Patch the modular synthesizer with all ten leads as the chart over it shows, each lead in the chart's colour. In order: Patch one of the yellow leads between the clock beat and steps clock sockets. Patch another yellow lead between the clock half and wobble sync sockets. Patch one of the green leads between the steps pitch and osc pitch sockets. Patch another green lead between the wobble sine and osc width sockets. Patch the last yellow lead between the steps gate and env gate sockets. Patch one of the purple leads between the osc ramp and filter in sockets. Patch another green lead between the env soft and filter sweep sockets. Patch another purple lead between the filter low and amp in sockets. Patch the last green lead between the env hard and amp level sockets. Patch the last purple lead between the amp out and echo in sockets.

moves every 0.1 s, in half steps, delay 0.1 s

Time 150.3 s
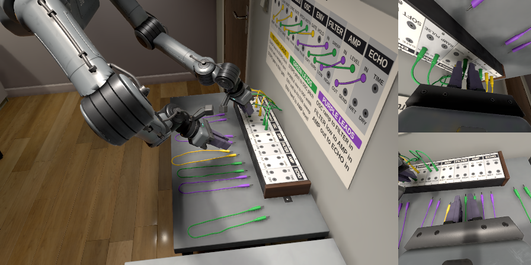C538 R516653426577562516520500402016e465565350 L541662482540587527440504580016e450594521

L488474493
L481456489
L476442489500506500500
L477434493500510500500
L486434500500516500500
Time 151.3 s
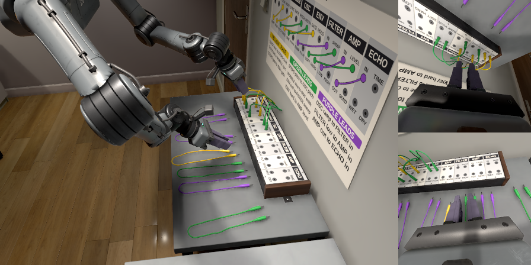C538 R516653426577562516521500402016e465565350 L535635482546587517459504591016e445596535

L501490502
hold
hold
hold
B500496500
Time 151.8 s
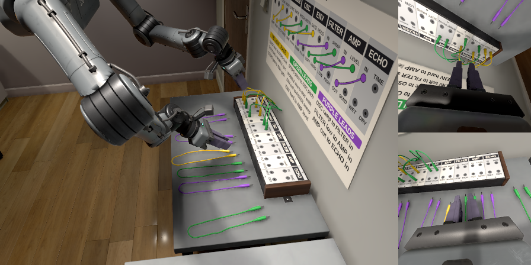C538 R516653426577562516520500402016e465565350 L535633483546587515461504592016e445596536

B500485500
B500469500
L500500493500500500500 B500455500
B500449500
L501500497 B500452501
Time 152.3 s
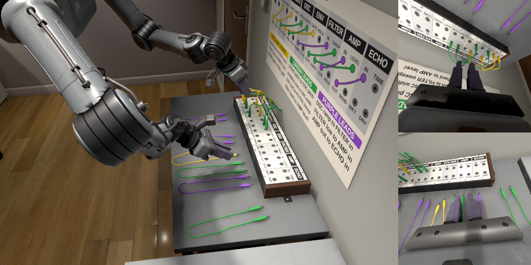C538 R518653411577562516520500402016e466565338 L536633467546587515461504592016e446596523

B500461501
B500475500
B501490500
hold
hold
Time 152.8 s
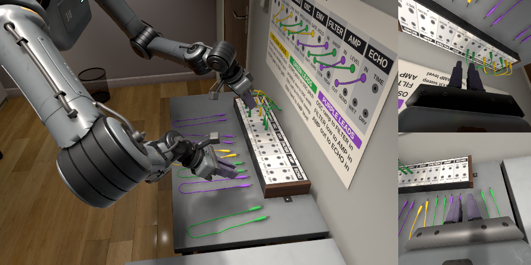C538 R519653396577562516521500402016e468565320 L538633453546587516461504592016e448596506

hold
hold
hold
hold
R499500506 L499500503502504499500
R499500517 L498500508504512500500
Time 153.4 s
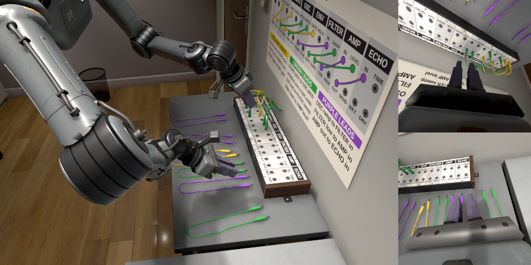C538 R519653396577562516521500402016e468565320 L538634453546587516461504592016e448596506

R496500543501502497500 L494500520511530502500
R493498564500502493500 L492500531518552503500
R492498584502502492500 L486500542529576501500
R493498592502504492500 L482500547537594498500
R491498598502504492500 L479500549543600494500
